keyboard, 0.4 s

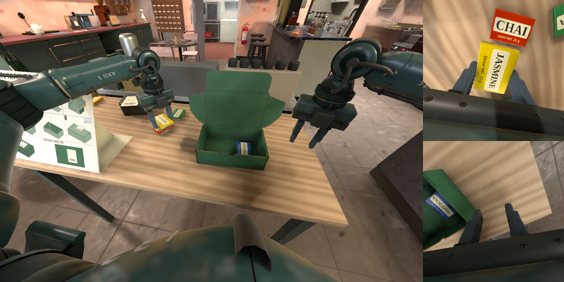R 262 275 297, -2 100 1, 88 2 -47, 40. L -187 314 447, -1 100 0, 73 1 68, 54. Base. Head 11 43. Camera 406, 0 68 73, 100 0 0

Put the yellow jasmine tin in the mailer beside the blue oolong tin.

L> d57 r13 s46 e16 l1 x4
